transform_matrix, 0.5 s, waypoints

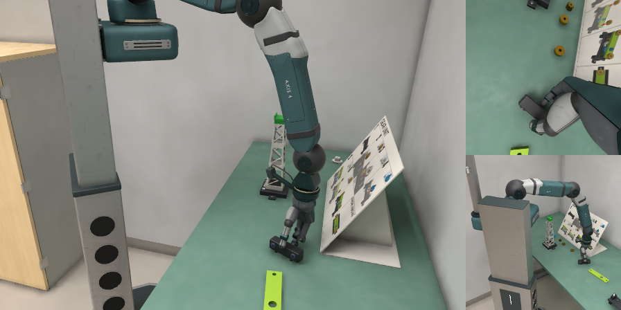R 320 -379 789, -55 -23 -80, 74 31 -60, 23, tips 15 20 124, 15 73 125, 7 44 74. Base. Camera -127 -1017 1355, 38 84 -39, 91 -41 2
matrix: -0.387 0.737 -0.554 0.320 0.922 0.308 -0.234 -0.379 -0.003 -0.601 -0.799 0.789; gripper: 0.023; thumb: 0.015 0.020 0.124; index: 0.015 0.073 0.125; middle: 0.007 0.044 0.074
base: 0.000 0.000 0.000

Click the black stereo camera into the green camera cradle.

matrix: -0.387 0.737 -0.554 0.319 0.922 0.307 -0.236 -0.379 -0.004 -0.603 -0.798 0.787; gripper: 0.008; thumb: 0.015 0.028 0.124; index: 0.016 0.065 0.125; middle: 0.006 0.044 0.074
base: 0.000 0.000 0.001
